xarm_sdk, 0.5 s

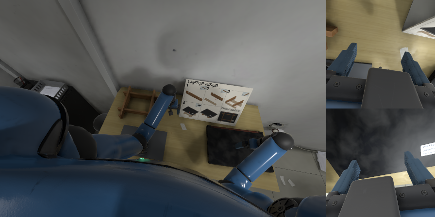R 392 -405 866, 6 7 -100, 6 -100 -7, 94. L 508 90 860, 1 -8 -100, 14 -99 8, 94. Base. Camera 95 20 1603, 49 15 -86, 29 -96 0
right.set_servo_cartesian([392.5, -404.6, 866.0, -176.0, -3.8, 3.3])
right.set_gripper_position(850)
left.set_servo_cartesian([508.3, 89.8, 860.2, 175.3, 0.0, 7.8])
left.set_gripper_position(850)
base.move(0.0, 0.0, 0.0)

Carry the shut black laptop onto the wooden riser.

right.set_servo_cartesian([416.9, -468.8, 853.7, -171.9, -2.4, 5.4])
left.set_servo_cartesian([470.0, -29.7, 852.7, 171.4, -0.1, 8.1])
base.move(-0.1, -0.1, 0.0)
